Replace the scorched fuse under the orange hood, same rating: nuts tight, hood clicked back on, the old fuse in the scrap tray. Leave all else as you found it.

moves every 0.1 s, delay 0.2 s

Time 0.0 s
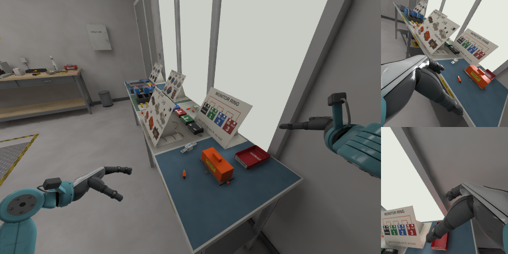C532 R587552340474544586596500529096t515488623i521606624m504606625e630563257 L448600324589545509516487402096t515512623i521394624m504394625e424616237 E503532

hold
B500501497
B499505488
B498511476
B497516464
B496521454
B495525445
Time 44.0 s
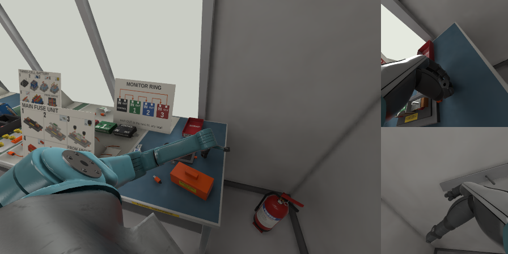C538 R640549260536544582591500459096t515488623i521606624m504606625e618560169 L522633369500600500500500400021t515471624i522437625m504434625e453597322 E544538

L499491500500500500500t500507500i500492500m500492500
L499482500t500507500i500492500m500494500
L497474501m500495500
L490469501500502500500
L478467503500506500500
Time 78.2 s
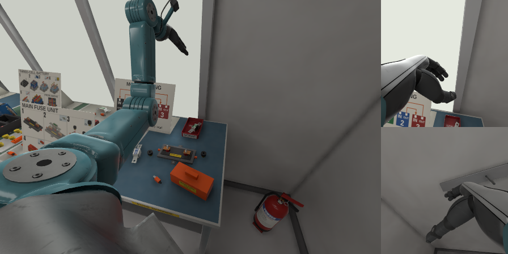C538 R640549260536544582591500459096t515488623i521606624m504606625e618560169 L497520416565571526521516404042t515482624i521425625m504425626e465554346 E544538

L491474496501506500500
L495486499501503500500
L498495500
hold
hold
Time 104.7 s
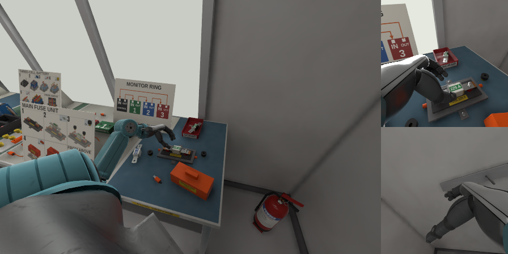C538 R640549260536544582591500459096t515488623i521606624m504606625e618560169 L480617373558580487477501403046t515484625i521422626m504423626e422603291 E544538

L465506497502491526500
L468514498502492524500
L472521498502492521500
L479522499502494515500
L487518499501497510500
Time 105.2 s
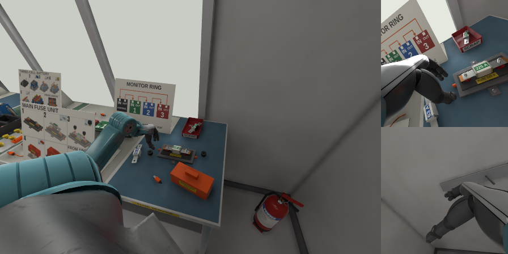C538 R640549260536544582591500459096t515488623i521606624m504606625e618560169 L459618372516599497495498400046t515484625i521422626m504423625e414597291 E544538

L494511499
hold
hold
hold
L501508500
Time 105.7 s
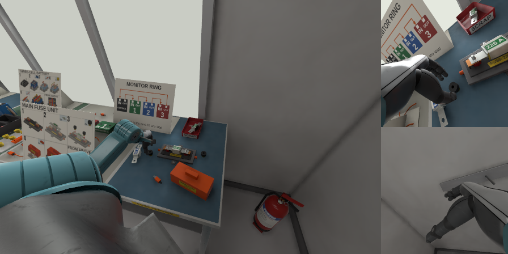C538 R640549260536544582591500459096t515488623i521606624m504606625e618560169 L452626371500600500501500400046t515484625i521422626m504423625e413597288 E544538

L501515499
L501518499
L501517499
L500511499
hold
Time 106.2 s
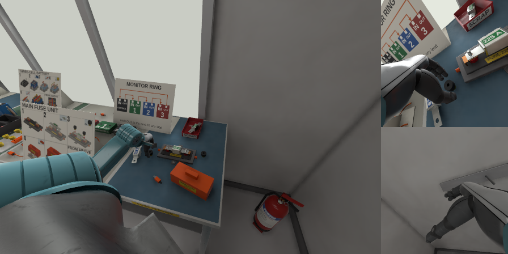C538 R640549260536544582591500459096t515488623i521606624m504606625e618560169 L452631371500600499501499400046t515484625i521422626m504423625e414598287 E544538

L500500500
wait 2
Lt500494500i500506500m500505500
Lt500488500i500512500m500511500
Lt500488500i500513500m500512500
Lt500488500i500513500m500512500
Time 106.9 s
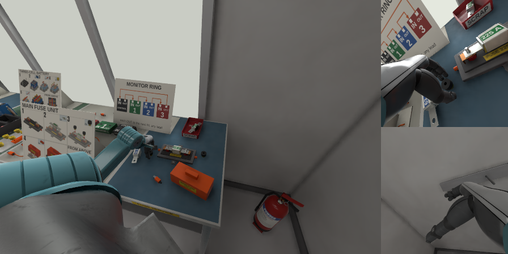C538 R640549260536544582591500459096t515488623i521606624m504606625e618560169 L452633371500600500501500400041t515481625i521425626m504425625e414599286 E544538

Lt500496500i500507500m500505500
Lt500501499i500502499
Lt500493498i499506498m500501499
Lt501485495i499509496m500503498
Lt502479494i499512496m500505498
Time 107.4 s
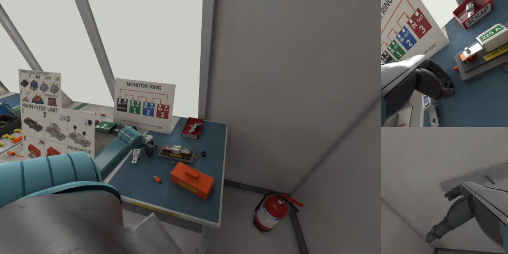C538 R640549260536544582591500459096t515488623i521606624m504606625e618560169 L452633371500600500501500400022t515474625i521437626m504436626e414599286 E544538

Lt502481494
L501496500i499512496
L502488500
L505478501t502483495
L508470502
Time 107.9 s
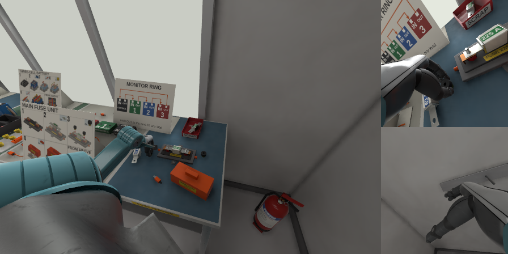C538 R640549260536544582591500459096t515488623i521606624m504606625e618560169 L452632371500600500501500400019t515470624i521437625m504436625e414599286 E544538

L516470503
L527477504
L535487506
L538495507
L534500506
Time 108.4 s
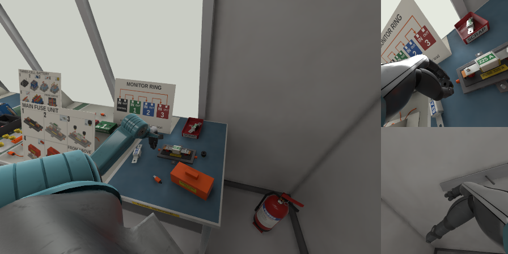C538 R640549260536544582591500459096t515488623i521606624m504606625e618560169 L461619372500600500501500400019t515471624i521437625m504436625e416597295 E544538

L527500505
L517500503
L507500501
hold
hold
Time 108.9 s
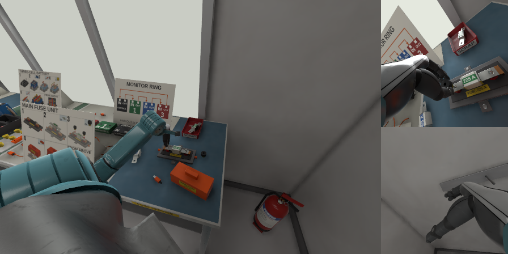C538 R640549260536544582591500459096t515488623i521606624m504606625e618560169 L475619375499600500501500400019t515471624i521437625m504436625e424598305 E544538

L500501500
L501503501501500500500
L501505501
L501506501
L501506501
L500506500
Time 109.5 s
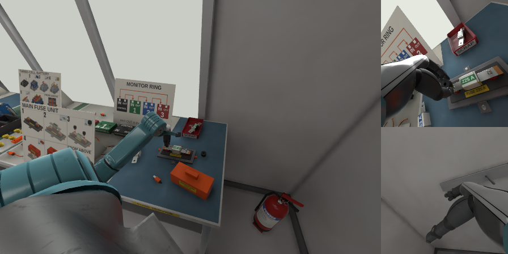C538 R640549260536544582591500459096t515488623i521606624m504606625e618560169 L475620375500600500501500400019t515471624i521437625m504436625e425598304 E544538

L500505499t501483495m501506497
L500505500
hold
hold
L501500499
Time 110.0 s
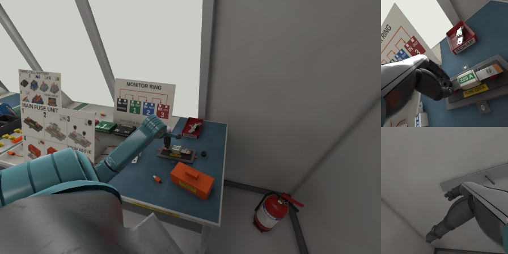C538 R640549260536544582591500459096t515488623i521606624m504606625e618560169 L475623375500600501501501400019t515471624i521437625m504436625e425599303 E544538

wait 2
L500501499500522500500
L499501499499544500500
L498501498499553500500
L498501499500550499500
L499500500501533499500
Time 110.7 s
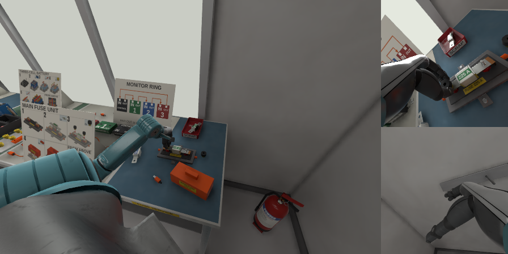C538 R640549260536544582591500459096t515488623i521606624m504606625e618560169 L475623375499600500471500404019t515471624i520437625m504436624e418595303 E544538

L499500500
hold
hold
hold
hold
L499501500
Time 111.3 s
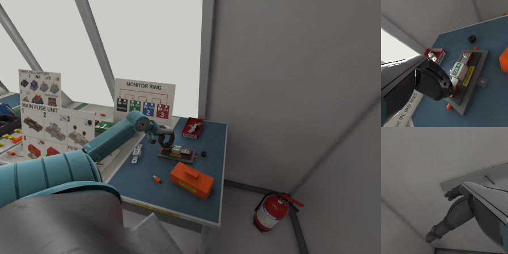C538 R640549260536544582591500459096t515488623i521606624m504606625e618560169 L475623375500600501430501428019t515471624i521437625m504436624e410586305 E544538

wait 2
L499501500499501500500t500491498i500506498m500503499
Lt500501500i500501500m500501500
Li500499500m500499500
L499501500500501500500t500502500i500499500m500498500
Lt500502500i500498500m500498500
Lt500503500i500498500m500497500
Lt500508500i500490499m500491500
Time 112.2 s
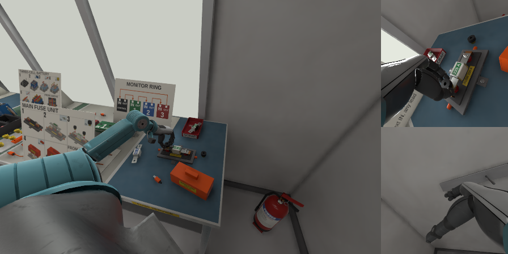C538 R640549260536544582591500459096t515488623i521606624m504606625e618560169 L475623375500600500429500429023t516472624i521435626m504434625e410586305 E544538

L501500501500501500500i500490499m500492500
L505500506500500500500m500495500
L508499512500498500500i500498500
L506500512
L501500509t499499500
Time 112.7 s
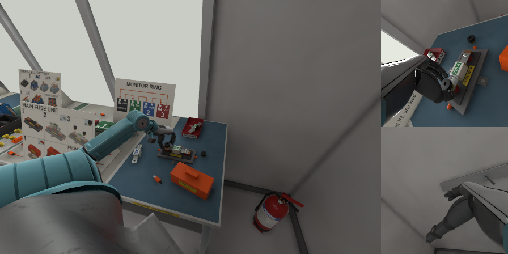C538 R640549260536544582591500459096t515488623i521606624m504606625e618560169 L475624376500600500429500430040t515480624i521424625m504426625e411586306 E544538

L499500508t498494500i500501501
L499500508t498493500
L501500508t498491499i500501500
L503500507t499490499
L505500507t500489499
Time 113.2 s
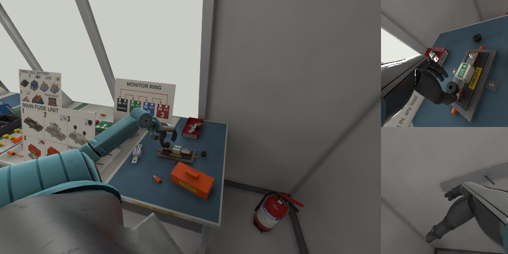C538 R640549260536544582591500459096t515488623i521606624m504606625e618560169 L476623380500600500430500429047t516487625i521425625m504426625e413585310 E544538

L506499506t502489499
L507499504t504490499
L508499502t506491499
L508500500
L508500499t507496500
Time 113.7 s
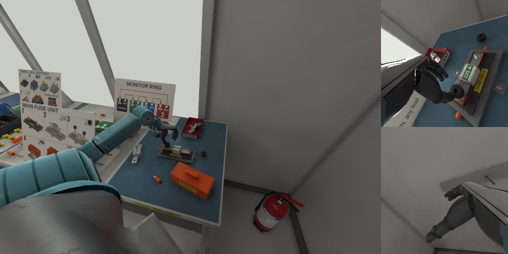C538 R640549260536544582591500459096t515488623i521606624m504606625e618560169 L478624383500600500430500429039t510480624i521426625m504426625e415584312 E544538

L508500497t508499500
L508501495t508503501
L506501493t508506501
L504502492t507508502
L502502491t505511502
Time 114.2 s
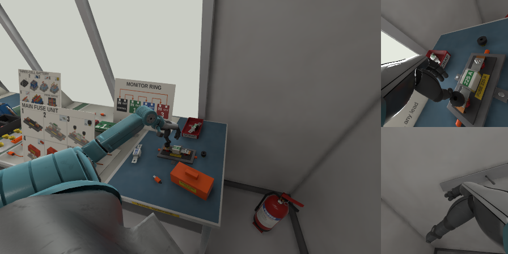C538 R640549260536544582591500459096t515488623i521606624m504606625e618560169 L481623384500600500430500429030t514471623i521426625m504426625e416585314 E544538

L501503490t503513502
L499503491t501515502
L497503492t498515501
L494502493t496514501
L493502494t493512500
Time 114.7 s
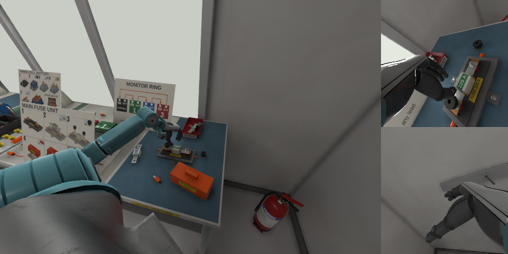C538 R640550260536544582591500459096t515488623i521606624m504606625e618560169 L483623380500600500430500429034t522474624i521426625m504426625e416586312 E544538

L493501496t492509500
L493501498t491505500
L492500499t491502500
L492500500t492499500
L493500502t493496500
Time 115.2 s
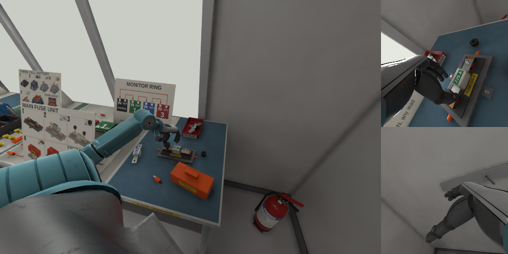C538 R640549260536544582591500459096t515488623i521606624m504606625e618560169 L480624378500600500430500428048t519488625i521426625m504426625e414586310 E544538

L494500504t495494500
L495500505t498493500
L496500505t500493500
L498500506t501492499
L500500507t502492499
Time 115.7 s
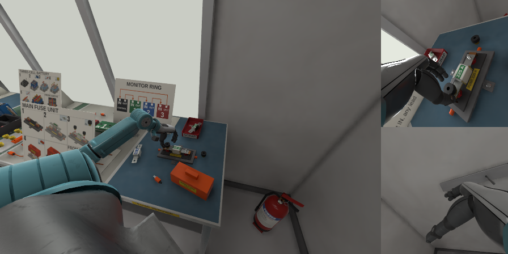C538 R640549260536544582591500459096t515488623i521606624m504606625e618560169 L477624379500600500430500429046t511487625i521426625m504426625e412585309 E544538

L501500508t502492499
L502500507t503492499
Lt503492499
L502499501t504492499
hold
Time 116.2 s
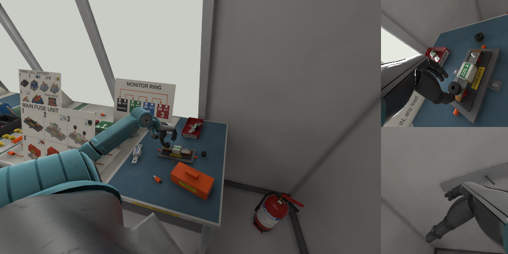C538 R640549260536544582591500459096t515488623i521606624m504606625e618560169 L476624381500600500430500429043t512484624i521426625m504426625e413585311 E544538

Lt505492499
Lt506493500
Lt506493500
Lt507493500
hold
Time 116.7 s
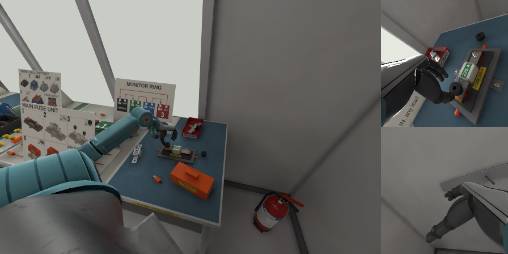C538 R640549260536544582591500459096t515488623i521606624m504606625e618560169 L476624382500600500430500429040t512481624i521426625m504426625e414584311 E544538

hold
L505500501t507494499
L507500503t508495499
L508500502
L509500501
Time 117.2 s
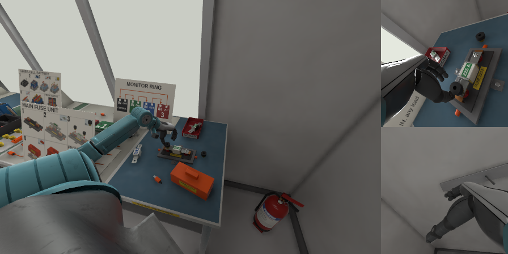C538 R640549260536544582591500459096t515488623i521606624m504606625e618560169 L476624383500600500430500429039t513480624i521426625m504426625e414584311 E544538

L509500499t508497500
L509500497t507499500
L509500495
L508501494t508503501
L506502493t507506501
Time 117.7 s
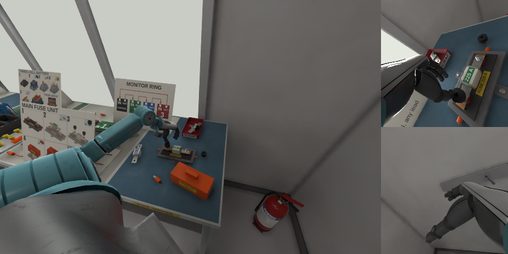C538 R640549260536544582591500459096t515488623i521606624m504606625e618560169 L479624384500600500429500429035t514476624i521426625m504426625e416584313 E544538

L504502492t505508501
L503502491t502510501
L501502491t500511501
L499503492t497512501
L497503492t495512501
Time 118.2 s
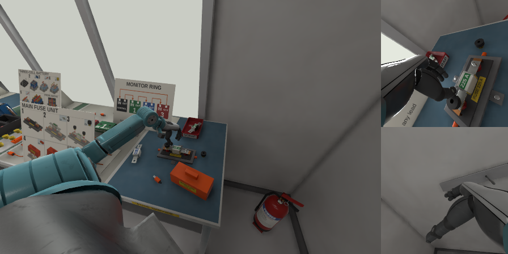C538 R640550260536544582591500459096t515488623i521606624m504606625e618560169 L482623382500600500430500429033t522474623i521426625m504426625e416585313 E544538

L495503493t493512501
L493502494t492511501
L492502496t491508501
L492501498t490505500
L492501499t490502500
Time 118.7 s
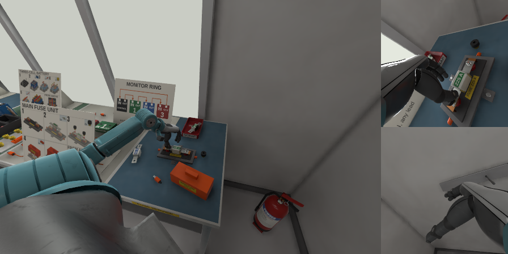C538 R640550260536544582591500459096t515488623i521606624m504606625e618560169 L482624378500600500430500429043t521484624i521426625m504426625e414586311 E544538

L493500501t491499499
L493501502t493496499
L494500504t495494499
L495500505t497493500
L496500506t499492500
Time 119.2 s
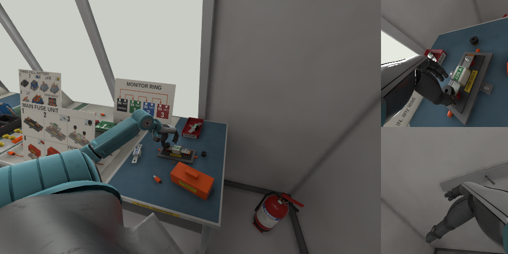C538 R640549260536544582591500459096t515488623i521606624m504606625e618560169 L479624377500600500430500429048t513489625i521426625m504426625e413586309 E544538

L497500507t500491500
L499500507t501491499
L501500507t501491499
L503500507t502492499
L504500506t503492499
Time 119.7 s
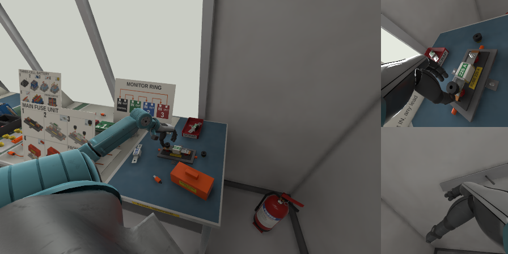C538 R640549260536544582591500459096t515488623i521606624m504606625e618560169 L476624380500600500430500429043t511484625i521426625m504426625e413585310 E544538

L506500505t504493499
L507500503t505493499
L508499502t506494499
L508500500t507495500
L509500498t507497500
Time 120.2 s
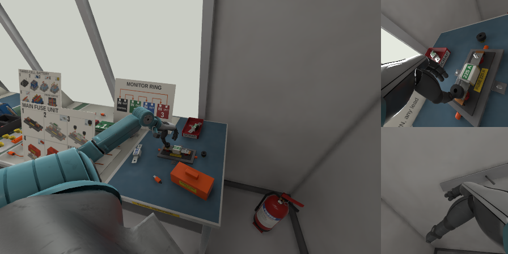C538 R640549260536544582591500459096t515488623i521606624m504606625e618560169 L478624383500600500430500429039t511479624i521426625m504426625e415584312 E544538

L509500496t508499501
L508501494t509502501
L506502493t508505501
L504502492t507508501
L502503490t506511502
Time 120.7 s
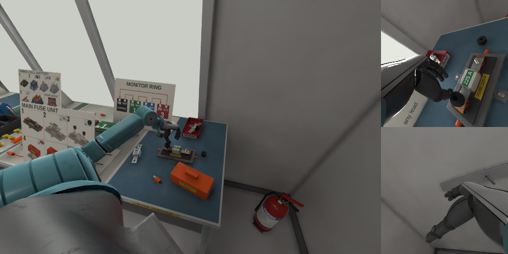C538 R640549260536544582591500459096t515488623i521606624m504606625e618560169 L481623384500600501430501429031t514472623i521426625m504426625e416584314 E544538

L501503490t504513502
L499503491t501515502
L497503492t497514501
L495503493t495513501
L493502494t493511500
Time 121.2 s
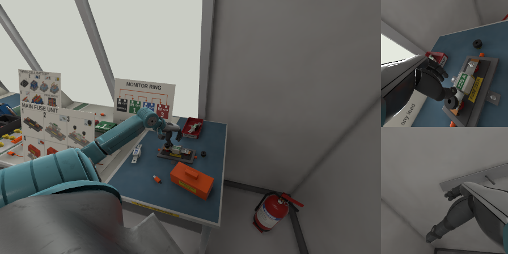C538 R640550260536544582591500459096t515488623i521606624m504606625e618560169 L483623381500600500430500429034t523474624i521426625m504426625e415585312 E544538

L493502495t492508500
L493501497t491504500
L493501499t491501500
L492500501t492498500
L493500502t493496499
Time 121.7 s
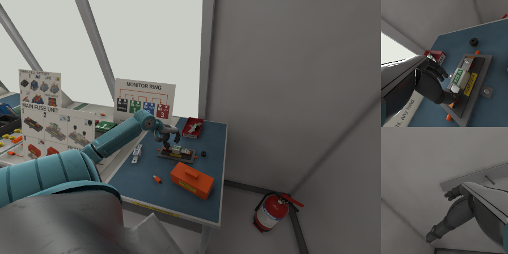C538 R640549260536544582591500459096t515488623i521606624m504606625e618560169 L480624377500600500430500429047t519488625i521426625m504426625e413586309 E544538

L494500504t495494499
L495500505t496493499
L495500506t497492499
L497500507t498492499
L499500507t500491499
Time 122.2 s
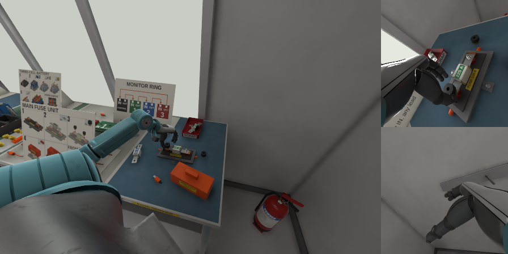C538 R640549260536544582591500459096t515488623i521606624m504606625e618560169 L477624378500600500430500429047t513488625i521426625m504426625e412585309 E544538

L501500507
L502500507t502492500
Lt503492500
Lt504492500
Lt505494500
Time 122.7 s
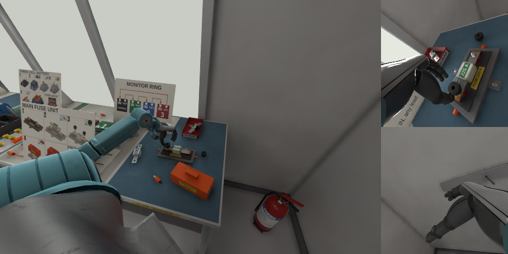C538 R640549260536544582591500459096t515488623i521606624m504606625e618560169 L476624381500600500430500429042t511483624i521426625m504426625e413584311 E544538

hold
Lt506496500
hold
L503500500t506497500
L505500501t507497500
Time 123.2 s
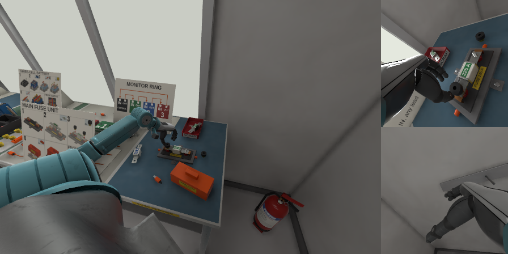C538 R640549260536544582591500459096t515488623i521606624m504606625e618560169 L476624382500600500430500429038t512479624i521426625m504426625e413584311 E544538

L507500502
L508500502
L508500501t508497499
L509501499t509497499
L510501498
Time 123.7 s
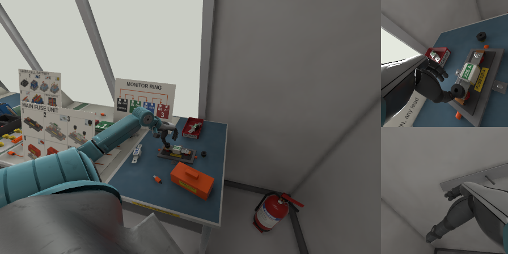C538 R640549260536544582591500459096t515488623i521606624m504606625e618560169 L478624384500600500430500429039t512480624i521426625m504426625e415584312 E544538

L510500496t510497500
L509501494t511498500
L508501492t511501501
L505502491t510505501
L503503491t506508501
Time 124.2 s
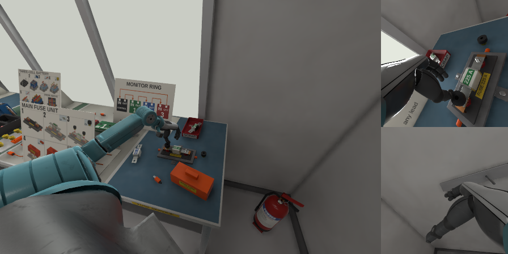C538 R640549260536544582591500459096t515488623i521606624m504606625e618560169 L481624384500600500429500429033t514474623i521426625m504426625e416584314 E544538

L501503491t503511502
L500503492t499512502
L498503492t497512502
L497503493t495512501
L495503494t493511501
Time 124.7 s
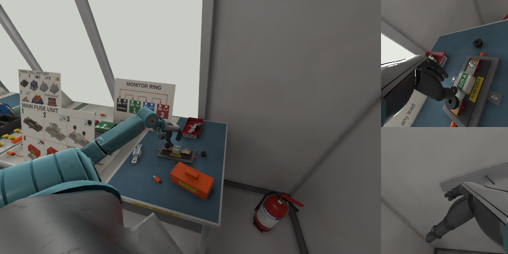C538 R640550260536544582591500459096t515488623i521606624m504606625e618560169 L483624381500600500430501429035t524475624i521426625m504426625e415585313 E544538

L494502494t492510500
L494502495t490507500
L493501497t490504499
L493501499t490501499
L493501500t491499499
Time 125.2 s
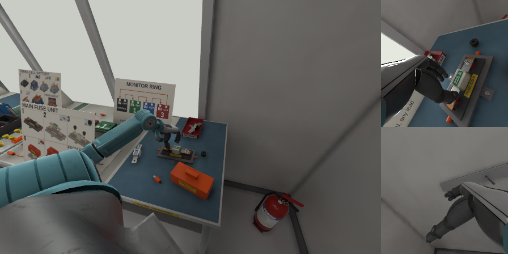C538 R640549260536544582591500459096t515488623i521606624m504606625e618560169 L481624378500600500430500429044t521485625i521426625m504426625e414585310 E544538

L493500502t492496499
L494500503t493494500
L494500504t495493500
L495500505t497492500
L496500506t499491499
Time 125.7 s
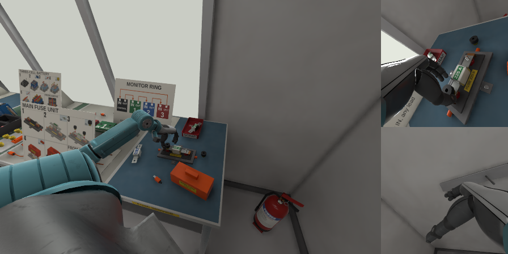C538 R640549260536544582591500459096t515488623i521606624m504606625e618560169 L478625378500600500430500429047t513488624i521426625m504426625e412585309 E544538

L498500507t500491499
L499500507t500491499
L501500507t500490499
L503500507t501490499
L504500506t504492499
